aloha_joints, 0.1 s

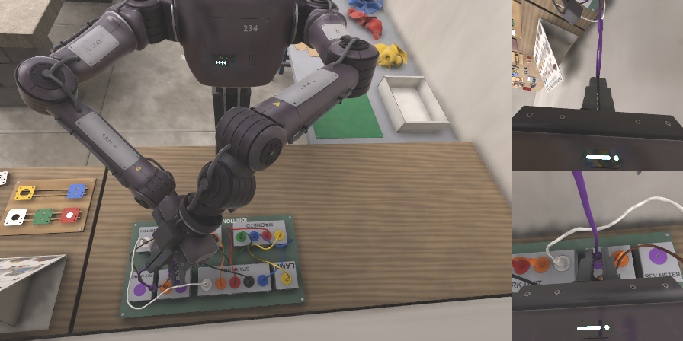R joints 94 35 -125 90 -27 -34 -43, 667 -179 952, 73 -1 -69, -1 -100 0, 12. L joints 107 0 -95 52 -50 18 94, 671 -172 1231, 35 -62 -71, 87 49 0, 2. Torso joints 809. Base. Camera 769 -47 1722, -49 12 -87, 9 99 9
[1.859, -0.006, -1.651, 0.903, -0.865, 0.317, 1.645, 0.02, 1.648, 0.610, -2.190, 1.574, -0.478, -0.595, -0.743, 0.10, 0.809, 0.000, 0.000, 0.000]

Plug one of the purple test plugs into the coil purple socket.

[1.837, -0.001, -1.669, 0.916, -0.836, 0.304, 1.648, 0.00, 1.623, 0.621, -2.155, 1.565, -0.481, -0.599, -0.771, 0.00, 0.806, 0.000, 0.000, 0.000]
